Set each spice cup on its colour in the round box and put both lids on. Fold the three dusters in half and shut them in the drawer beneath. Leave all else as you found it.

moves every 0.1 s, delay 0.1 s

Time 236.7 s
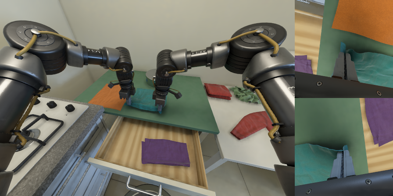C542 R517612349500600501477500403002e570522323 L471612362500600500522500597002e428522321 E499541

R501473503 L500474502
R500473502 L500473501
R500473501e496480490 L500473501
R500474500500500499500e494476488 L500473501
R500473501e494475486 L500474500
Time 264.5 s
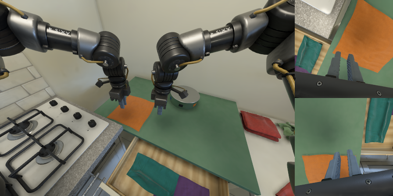C542 R514598330500600500478500402016e573506311 L468598341500600500522500597016e418506309 E499541

R502498497
R503497495 L503496495
hold
L501499499
hold
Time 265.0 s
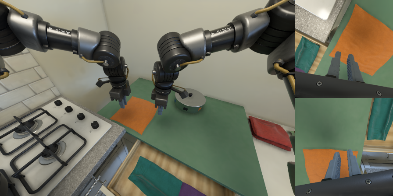C541 R515597331500600500478500402016e571506316 L468597342500600500522500597016e416506312 E499541

hold
hold
hold
hold
hold
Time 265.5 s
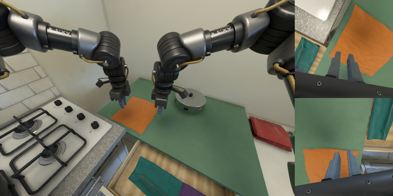C542 R515597331500600500478500402016e571506315 L468597342500600500522500597016e417506312 E499541

R493504501500502500520 L494504504500502500520
R487508502500504500500 L489508508500504500500
R478514502500507500500 L481514512500506500500
R471518503500509500500 L475518516500509500500
R467520503500509500500 L472520519500510500500
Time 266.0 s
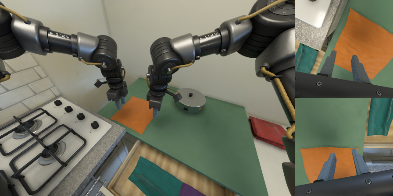C542 R508601331500600500471500404036e566509317 L462602345500600500529500596036e414508312 E499541

R466520503500510500500 L472520520500510500500
R468520503500510500500 L473520518500510500500
R469519502500510500500e468516503 L474519517501510500500e486519506
R475515502500508501500e474512501 L479515514501508500500e487517505
R482511502501505501500 L485511510500505500500
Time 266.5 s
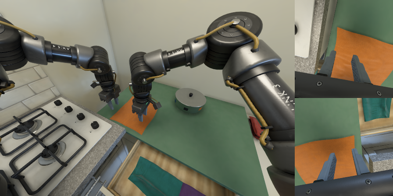C542 R490612333500600499453499412036e547519320 L448613356500600500547500588036e407518315 E499541

R492505501 L493505505
R498502499500501500500
hold
hold
R500504500 L499505500
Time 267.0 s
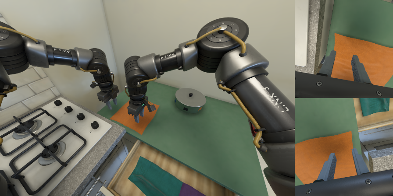C542 R488614333500600500451500413036e544521321 L446614357500600500548500588036e406519316 E499541

R501511500 L500512499
R502520499 L501520498e495516505
R502526499 L501525498501501500500e494523507
R502528499 L501528498
R501528499 L500528498500500500500
